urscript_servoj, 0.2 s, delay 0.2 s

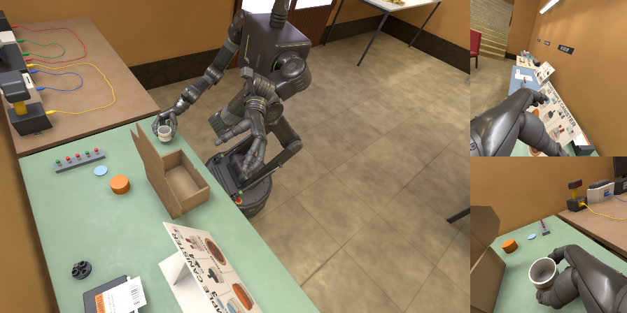R joints 18 15 -46 103 -5 -47 98, 480 46 847, 29 76 -59, 94 -35 0, 51, tips 15 14 124, 24 80 125, 6 81 126, -9 40 61, -21 40 55. L joints 50 -7 35 137 -41 -89 43, 389 501 1184, 82 27 -51, 25 -96 -12, 96, tips 15 12 123, 21 -106 124, 4 -106 125, -13 -107 122, -28 -104 102. Torso joints 320. Base. Camera 601 848 1648, -35 -55 -76, -91 39 14
servoj([0.3207, 0.2666, -0.8106, 1.7968, -0.0881, -0.8148, 1.7074]) # right
rq_move(118) # right
set_thumb([0.015, 0.014, 0.124]) # right
set_index([0.024, 0.080, 0.125]) # right
set_middle([0.006, 0.081, 0.126]) # right
set_ring([-0.009, 0.040, 0.061]) # right
set_little([-0.021, 0.040, 0.055]) # right
servoj([0.8705, -0.1179, 0.6095, 2.3935, -0.7193, -1.5581, 0.7480]) # left
rq_move(0) # left
set_thumb([0.015, 0.012, 0.123]) # left
set_index([0.021, -0.106, 0.124]) # left
set_middle([0.004, -0.106, 0.125]) # left
set_ring([-0.013, -0.107, 0.122]) # left
set_little([-0.028, -0.104, 0.102]) # left
set_torso([0.320])
set_base([0.000, 0.000, 0.0000])

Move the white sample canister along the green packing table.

servoj([0.5123, 0.3741, -0.8007, 1.5878, 0.1930, -0.6546, 1.6165]) # right
rq_move(158) # right
set_thumb([0.016, 0.034, 0.121]) # right
set_index([0.023, 0.070, 0.124]) # right
set_middle([0.006, 0.069, 0.123]) # right
set_ring([-0.010, 0.041, 0.058]) # right
set_little([-0.021, 0.041, 0.052]) # right
servoj([0.8726, -0.1170, 0.6091, 2.3934, -0.7199, -1.5598, 0.7470]) # left
